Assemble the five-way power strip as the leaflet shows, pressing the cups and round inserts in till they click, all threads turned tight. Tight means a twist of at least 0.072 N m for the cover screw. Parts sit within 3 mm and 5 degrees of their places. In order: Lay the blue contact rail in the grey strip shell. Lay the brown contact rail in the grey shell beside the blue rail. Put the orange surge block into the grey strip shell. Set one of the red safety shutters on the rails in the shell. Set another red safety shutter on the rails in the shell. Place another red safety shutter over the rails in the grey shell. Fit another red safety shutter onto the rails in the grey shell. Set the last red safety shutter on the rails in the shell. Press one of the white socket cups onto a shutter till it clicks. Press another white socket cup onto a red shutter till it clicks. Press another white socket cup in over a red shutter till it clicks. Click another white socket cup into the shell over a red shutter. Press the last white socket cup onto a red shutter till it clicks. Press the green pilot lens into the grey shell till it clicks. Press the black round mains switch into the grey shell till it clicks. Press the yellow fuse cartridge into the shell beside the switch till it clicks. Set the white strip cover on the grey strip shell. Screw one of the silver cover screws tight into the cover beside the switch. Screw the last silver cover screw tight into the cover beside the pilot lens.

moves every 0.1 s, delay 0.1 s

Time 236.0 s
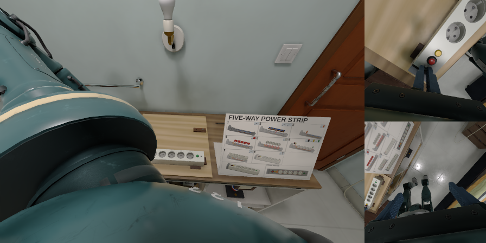C545 R594543248500600499568499427110e609501176 L439634330501600500526500403007e410510321 E547545

L500500503500561500500
L501500503501560500500
L502500503501552500510
L500500501500510500507
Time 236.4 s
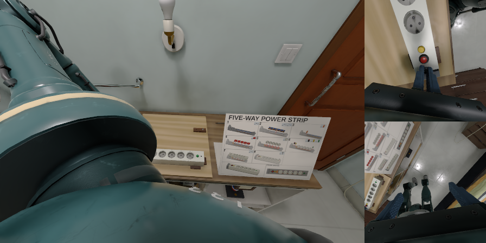C545 R594543248500600499568499427110e609501176 L439634331501600500440500420007e416507326 E547545

L499500499500466500500
L498500497500444500500
L499500496500439500500
L499500497500439500500
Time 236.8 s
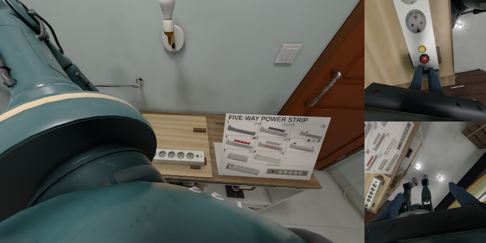C545 R594543248500600499568499427110e609501176 L439634331501600500462500407014e414508324 E547545

L500500497500440500500
L501500496500439500500
L502500497500447500485
L500500499500489500500e497504497
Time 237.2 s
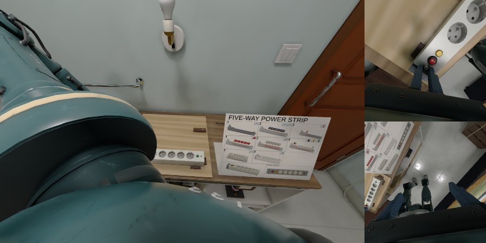C545 R594543248500600499568499427110e609501176 L439634330501600501549500413014e408511319 E547545

L499500502499534500500
L498500503500557500500
L499500503500560500500
L500500504500560500500e513495511
